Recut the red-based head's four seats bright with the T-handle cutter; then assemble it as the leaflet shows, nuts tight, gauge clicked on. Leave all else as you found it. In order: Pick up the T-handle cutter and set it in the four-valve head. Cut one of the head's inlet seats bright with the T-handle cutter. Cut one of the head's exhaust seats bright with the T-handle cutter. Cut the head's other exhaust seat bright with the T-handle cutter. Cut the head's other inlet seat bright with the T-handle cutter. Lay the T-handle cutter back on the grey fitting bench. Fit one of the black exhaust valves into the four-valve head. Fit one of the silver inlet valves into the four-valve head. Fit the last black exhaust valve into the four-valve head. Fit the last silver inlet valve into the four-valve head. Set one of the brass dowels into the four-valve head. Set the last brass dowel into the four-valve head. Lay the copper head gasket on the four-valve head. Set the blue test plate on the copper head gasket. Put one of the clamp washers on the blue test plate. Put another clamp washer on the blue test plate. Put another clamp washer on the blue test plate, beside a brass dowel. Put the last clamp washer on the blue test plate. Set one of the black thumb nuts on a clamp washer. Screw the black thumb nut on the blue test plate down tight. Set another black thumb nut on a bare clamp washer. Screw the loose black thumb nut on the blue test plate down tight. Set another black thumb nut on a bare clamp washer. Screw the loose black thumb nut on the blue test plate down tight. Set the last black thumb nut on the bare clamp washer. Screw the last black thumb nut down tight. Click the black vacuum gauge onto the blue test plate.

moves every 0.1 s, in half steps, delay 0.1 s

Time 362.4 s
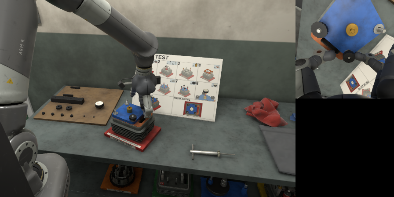C531 R496626434499600505477495597048t500466658i530620661m500537661r470624658e431502381

R526500538i500503497m500494499r500501499
R498496585i500503497m500492498
R469498556i500502498
R456500497m500499500e473488487
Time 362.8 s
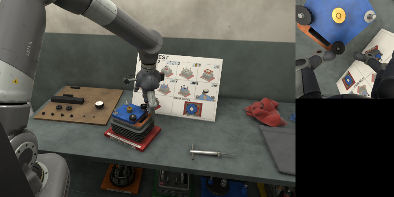C531 R498626444499600504477496597044t500464658i530624658m500531660r470625657e433506387

R442498488e469484481
R439500506t500505499
R468504468
R502504419t500509498
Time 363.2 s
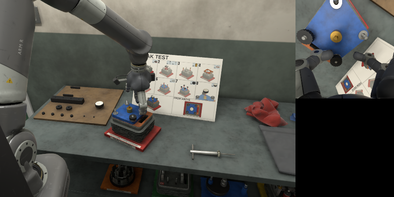C531 R488626442499600505477495597046t500461659i530625657m500531660r470625657e428503384

R531502439t500504499
R543500500t500501500
R550502514t500499500
R553502498
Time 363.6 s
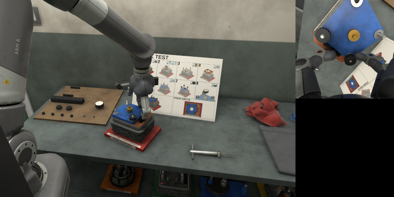C531 R495626435499600505477495597045t500467658i530625657m500536661r470625657e431502381

R531496536m500495499
R499496584m500492498
R469500561m500497499
R455502499
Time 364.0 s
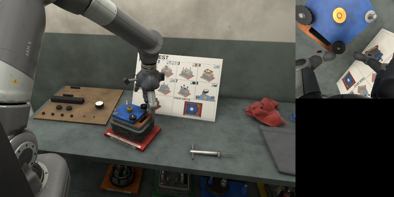C531 R498626444499600504477496597043t500465658i530625657m500531660r470625657e432506387

R442498488m500501500
R440500504t500504499
R465504469t500507498
R500504420t500509498e493474454
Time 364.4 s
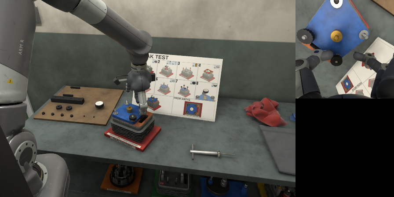C531 R488626440499600505477495597045t500463658i530625657m500532660r470625657e428502381

R531502439t500505499e507492483
R544500498t500501500
R550502514t500499500m500499500
R552502499
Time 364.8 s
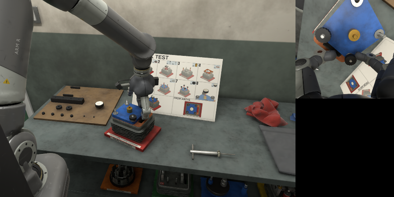C531 R495626434499600505477495597046t500467657i530625657m500536661r470625657e431502381

R531496536m500494499
R499496584m500491498
R470500559m500496499
R455500499m500499500
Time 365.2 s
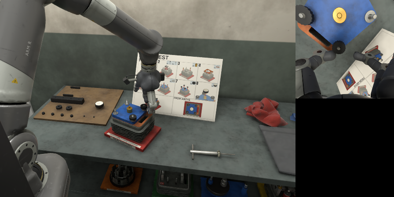C531 R498626444499600504477496597042t500465658i530625657m500530660r470625657e432506388

R442498490m500501500
R438500505t500504500
R465504469t500507499
R502504419t500509498
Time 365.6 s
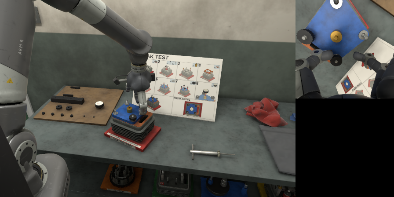C531 R488626440499600505477495597044t500464659i530625657m500531660r470625657e428502381

R531502439t500504499
R544500498t500501500
R550502514t500499500m500499500
R554502500
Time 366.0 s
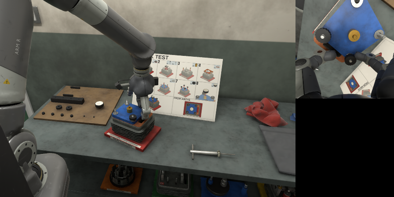C531 R495626434499600505477495597046t500467658i530625657m500536661r470625657e431502381

R531496536m500494499e510524539
R499496584m500492498e498532553
R467500560m500497499
R454500497
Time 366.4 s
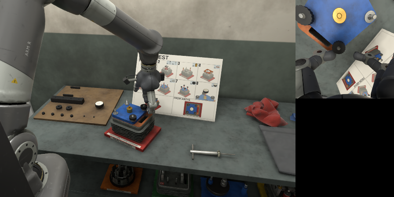C531 R498626444499600504477495597042t500466658i530625657m500531660r470625657e432506387

R436498483m500501500
R428500508t500504499
R452502518t500506499
R484500507
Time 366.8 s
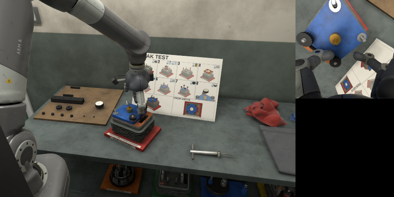C531 R486626443499600505477495597044t500463658i530625657m500531660r470625657e427503383

R501498498
Rt500500499
R501502492t500499500
R513504447
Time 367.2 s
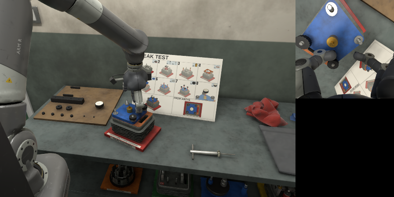C531 R486626443499600505477495597041t500467658i530625657m500531660r470625657e426503383

R527504412
R538500448
R545500505
R552502516
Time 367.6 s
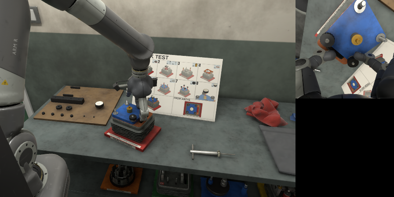C531 R493626433499600506477494597045t500466658i530625657m500535661r470625657e429501379

R554502500m500496499
R528496537m500493499
R495496587m500491498
R469498561m500496499e483512526
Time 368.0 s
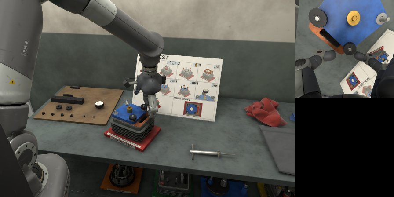C531 R499626442498600505478495597042t500466658i530625657m500531660r470625657e433506387

R457500500m500500499e472488489
R442498490m500501500
R439500506t500505499
R465504469t500507498
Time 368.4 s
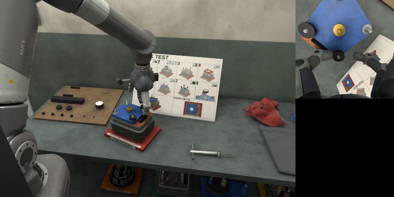C531 R489626442499600505478495597048t500460659i530625657m500531660r470625657e428503384

R500506418t500509498
R531502439t500504499
R545500501t500501500
R550502516t500499500
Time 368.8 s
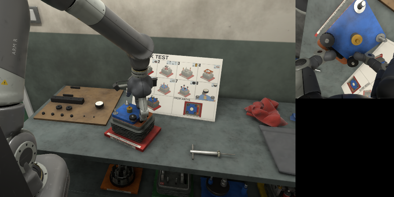C531 R492626433499600506477494597044t500467658i530625657m500535661r470625657e429501380

R552502499
R531496536m500495499
R499496584m500492498
R470498559
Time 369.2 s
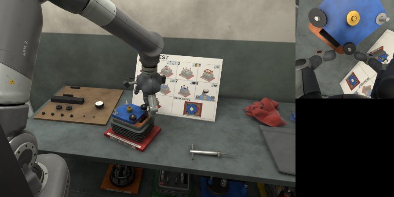C531 R499626442498600505478495597042t500467658i530625657m500532660r470625657e433506387

R455500499m500499500
R442498490m500501501
R439500506t500504499e468488487
R465504469t500507498m500501500
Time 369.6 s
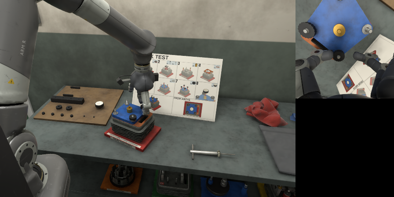C531 R490626442499600505478495597048t500460659i530625657m500531660r470625657e428503384

R500504420t500509498
R531502439t500504499
R546500499t500501500
R550502516t500499500
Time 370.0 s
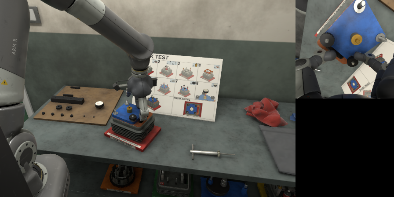C531 R493626433499600506477494597044t500467657i530625657m500535660r470625657e429501380

R552502499
R531496536m500495499
R499496584m500492498
R470500559
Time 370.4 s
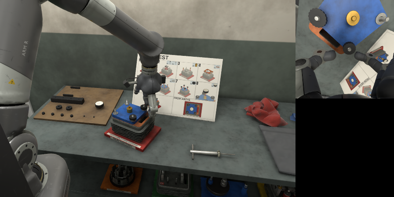C531 R499626442498600505477495597042t500467657i530625657m500532660r470625657e432506387

R456502497m500499500
R440498489
R439500506m500501501
R467504470t500507499
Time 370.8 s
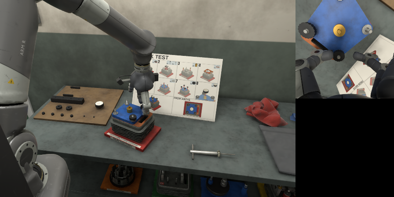C531 R489626442499600505477495597047t500460659i530625657m500531660r470625657e428503384

R502504419t500509498e493474454
R531502439t500504499
R541500499t500501500
R550502514t500499500
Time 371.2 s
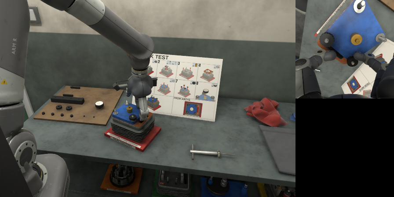C531 R491626432499600506477494597043t500467658i530625657m500534661r470625657e428501379

R553502498m500497499
R531498536m500494498
R501496584m500491497
R470498559m500496499
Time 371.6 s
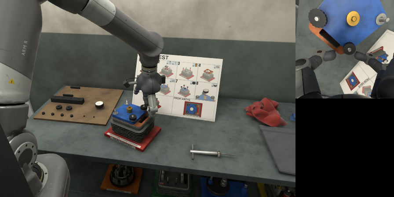C531 R499626442498600505478495597041t500467658i530625657m500531660r470625657e432506388

R453500498m500499500
R433498484m500501501
R423500504
R448500518t500506498
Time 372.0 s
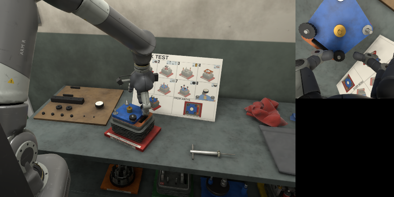C531 R488625442499600505477495597046t500462659i530625657m500531660r470625657e427503383

R484500509t500506499
R501500498t500502500
hold
R502500490t500499500
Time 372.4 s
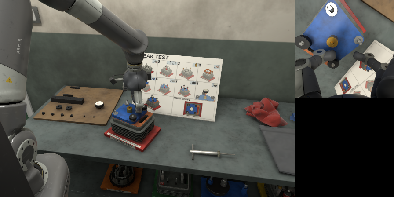C531 R486625443499600505477495597041t500467658i530625657m500531660r470625657e426503383

R515504448
R526504413
R535500450
R545500505e516516526
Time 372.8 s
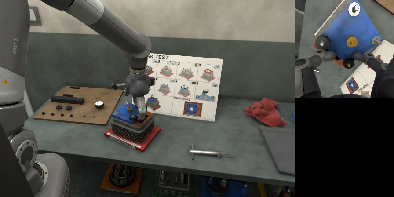C531 R490626431499600505478494597042t500466658i530625657m500531660r470625657e427500378

R552502515
R554502500m500497499
R530496538m500494498
R498494585m500491497
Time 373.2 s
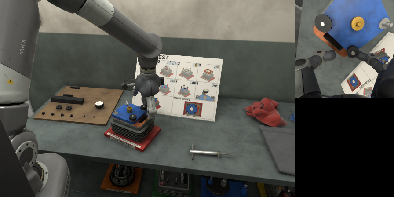C531 R499626434499600505477495597047t500466658i530625657m500537662r470625657e431503382

R470498559
R456502497m500499500
R436500487t500503500m500501501
R426500507t500505499
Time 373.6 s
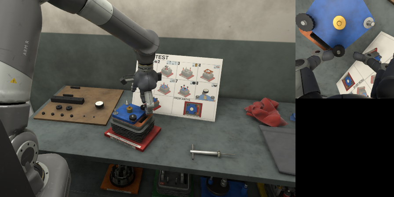C531 R494626441499600505477495597045t500462659i530625657m500530660r470625657e430505386

R454500508m500501500
R494500487t500507498
R524498473497496501500t500502500
R533496477496492500500
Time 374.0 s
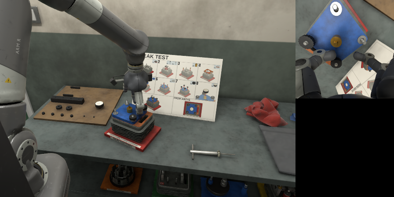C531 R488625440499600504476495597041t500468658i530625657m500531660r470625657e427502382

R530498489492492499500t500499500
R525498497493492497500t500499500
R513500499
R504500500
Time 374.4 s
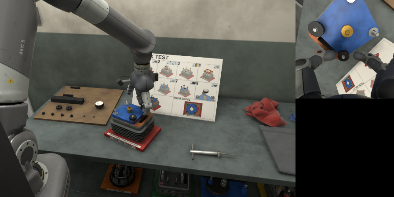C531 R494625438500600500471500596042t500467658i530625657m500532660r470625657e429504384

hold
hold
R503500499t500506500m500495500
hold
R503500499m500495500
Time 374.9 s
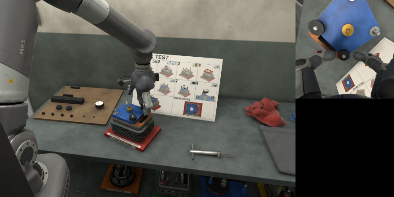C531 R494625438500600500471500596038t500469658i530625657m500529660r470625657e429504384

Rt500503500m500495500
Rt500502500m500495500
R500498500500502500500t500502500m500495500
R500498500500520500500t500503500m500500501
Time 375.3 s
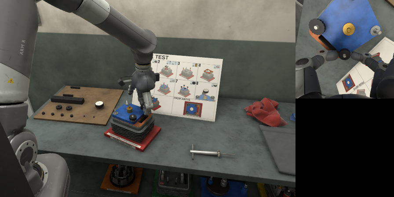C531 R494625438500600500471500596028t500473658i530625657m500524660r470625657e429504384

R500500500500538500500t500503498i500499501m500494497r500499501e486506514
R500500500500546500500t500512494i500494505m500479489r500495505
R500500500500546500500t500519488i500493506m500467478r500493506
R501500498500546500500t500521487i500492506m500466476r500493506
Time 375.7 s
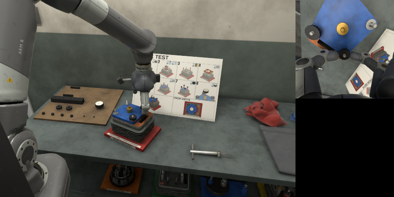C531 R494625438500600500495500600024t500474657i530623658m500521659r470624658e427505386

R499500497500548500500t500523488i500492506m500465477r500492506
R498500499500548500500i500492506r500492506
R498500499500546500500i500492505r500492506
R498500499500548500500t500522487i500492505m500464476r500492505
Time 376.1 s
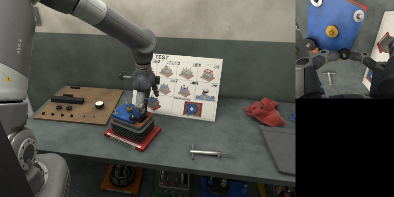C531 R495625438500600500534500594022t500476657i530612667m500521660r470613666e424506389

R500502500500548500500i500492505r500492505
R500502500500548500500i500492505m500464475r500493504
R500502500500546500500i500492505r500492504
R500502500500528500500i500493504
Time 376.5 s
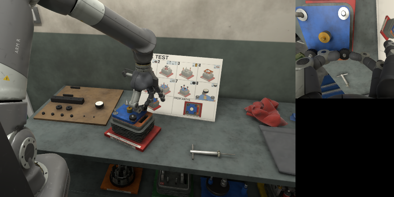C531 R495625438500600500564500577022t500476657i530603673m500521660r470604672e421508392

Rr500494503
R500502500500504500500r500495502
hold
Rt500517491m500471483
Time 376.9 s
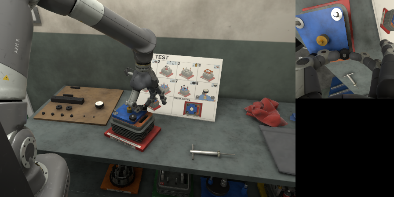C531 R495625438500600500570500572022t500476657i530597676m500521660r470596676e421508392

Rt500506497m500489495r500502499
Rt500499500m500500501r500503499
Rt500498500m500502500
Rt500497500m500503500
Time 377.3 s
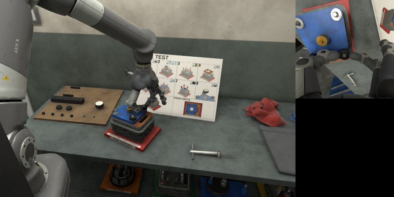C531 R495625438500600500570500571025t500474657i530597676m500523661r470598675e421508392

Rt500496500m500503499
Rt500494501i500513492m500506500r500513493
Rt500494501i500520488m500505500r500516490
Rt500497500i500520487m500503500r500516490
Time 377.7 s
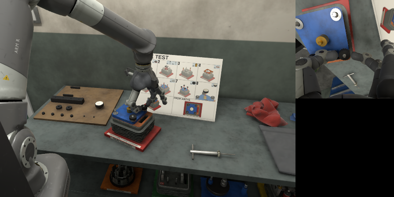C531 R494625438500600500571500571035t500469658i530608670m500528660r470608670e421508392

Rt500499500i500514489r500514490
R498500499500494500500t500501500r500511491e497500501
R498500499500460500500i500503497r500507494e506494491
R496500500500424500500r500503497
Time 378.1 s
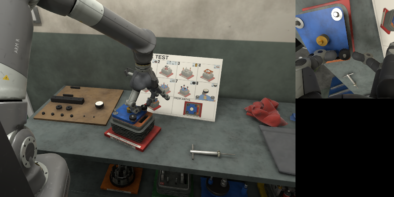C531 R494625438500600500561500579036t500469658i530616664m500529660r470620661e421508392

R498498499502408501500i500504496r500505496
R500498500502406501500i500506495
R502500501500406500500
R500500500498414499500r500501499
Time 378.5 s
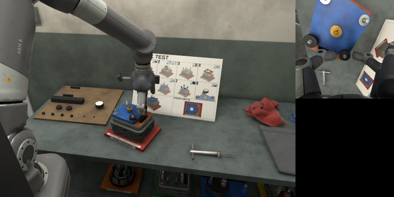C531 R494625438500600500503500600036t500469658i530616664m500529660r470624658e426505387

R500498500500448500500i500505496
R500498500500482500500i500505496
Ri500505496
Ri500505496
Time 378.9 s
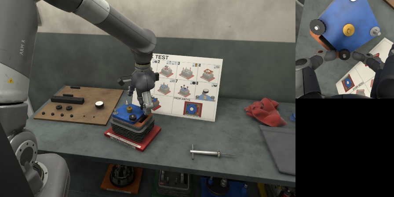C531 R494625438500600500470500595036t500469658i530621660m500529660r470624657e429504384

Rt500504500m500496500
R501500498t500505500m500495500
R503502499m500495500
Rt500504500m500495500
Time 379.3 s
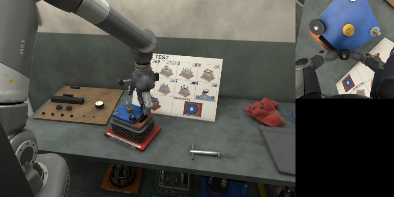C531 R494625438500600500471500596028t500473658i530623659m500524660r470624657e429504385

Rm500495500
Rt500502498m500494497r500499501
R500500500500504500500t500510494i500498501m500480489r500496504
R500500500500520500500t500519489i500495504m500469479r500493506
R501498498500538500500t500521488i500492506m500466477r500491507e487504510
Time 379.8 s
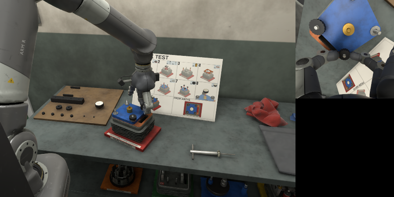C531 R494625438500600500474500596023t500475657i530620661m500521659r470623659e429504385

R501498498502546501500t500523488i500494505m500465477r500491507
R501498498500548500500i500496503m500464476r500494505
R503500499500550500500i500498501r500497502
R504500500501550498500i500498501
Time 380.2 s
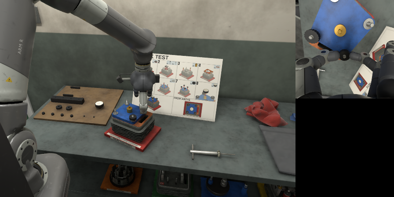C531 R494625438500600499507501600022t500476657i530610669m500521660r470610669e426505387

R503502499500548500500t500522487i500498501r500498501
R501502498502548501500i500495503r500497502
R501502498500550500500
R501504498500552500500i500495503r500496502e482510519
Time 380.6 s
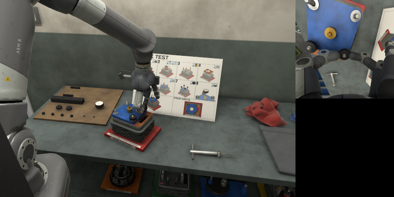C531 R494624438500600500541500591022t500476658i530606671m500521660r470607671e424506389

R501504498500552500500i500496502r500498501
R501506496500548500500
R504506495500530500500i500497501m500464474r500497501
R501506496i500497501
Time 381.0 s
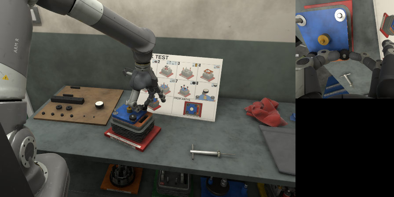C531 R494624438500600500569500573021t500476657i530601674m500521660r470604672e421508392

Ri500497501r500497502
Ri500496502r500495502
R500500500500500500500i500496502r500496502
Rr500498501
Rr500497501
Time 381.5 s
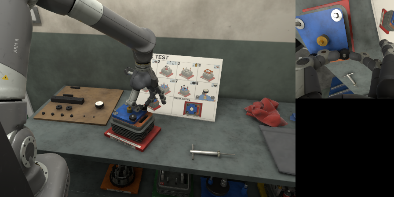C531 R494624438500600500570500572021t500476658i530595676m500520660r470596676e421508392

hold
Rt500519489m500469479r500499500
Rt500508496m500485493r500502499
Rt500499500m500500501r500503499
Rt500498500m500502500
Rt500497500m500503500
Rt500496500m500504500
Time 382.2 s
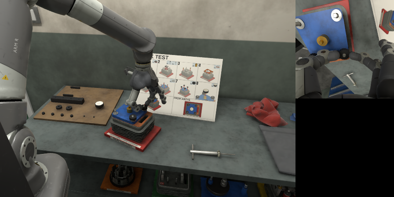C531 R494624438500600500570500572023t500475658i530595676m500521661r470598675e421508392

Rt500493501i500512493m500507500r500511494
Rt500495500i500517491r500516490
Rt500497500i500517490r500516490
Ri500516489m500501500r500515489
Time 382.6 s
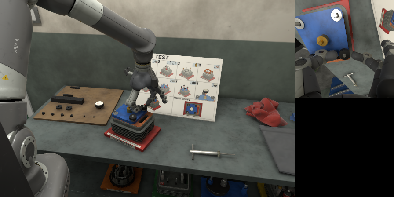C531 R494624438500600500570500571035t500469658i530604672m500528660r470606671e421508392

Ri500512490r500512491
Ri500510492r500508493
Rt500501501i500506495r500505496
hold
